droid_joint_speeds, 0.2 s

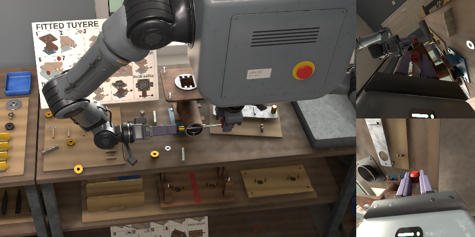R joints 13 26 -71 110 -33 -83 17, 262 -29 920, 29 -1 -96, -96 0 -29, 24. L joints 15 40 -65 61 -49 64 32, 264 147 914, -1 -100 0, 68 0 -73, 31. Torso joints 634. Base. Camera -872 362 2075, 71 -15 -69, -17 -99 4

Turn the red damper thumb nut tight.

[0.00, 0.00, 0.00, 0.00, 0.00, 0.00, 0.00, 0.99, 0.00, -0.19, 0.27, -0.33, -0.75, -0.06, 1.31, 0.67, 0.000, 0.000, 0.000, 0.00]
